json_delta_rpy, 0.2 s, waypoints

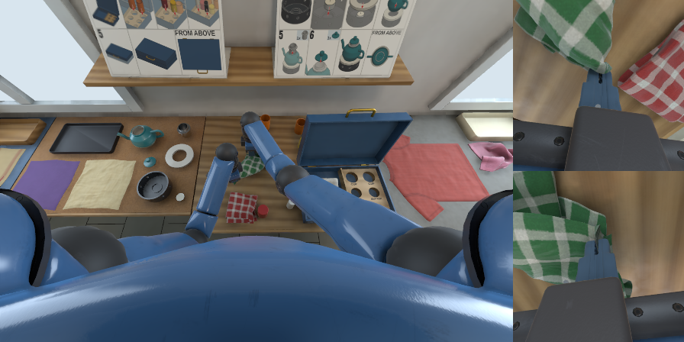R 593 25 65, -2 0 -100, 100 0 -2, 2. L 449 106 67, 0 0 -100, -94 -35 0, 2. Base. Head 0 63. Camera 93 0 848, 45 0 -89, 0 -100 0

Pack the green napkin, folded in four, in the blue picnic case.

{"right": {"position": {"x": 0.5, "y": 0.2, "z": 0.8}, "grip": 0.05}, "left": {"position": {"x": 0.5, "y": -0.2, "z": 0.3}, "rotation": {"roll": 0.0, "pitch": -0.1, "yaw": 0.0}, "grip": 0.00}, "base": {"forward": 0.1, "left": 0.1, "turn_left": 0.0}}
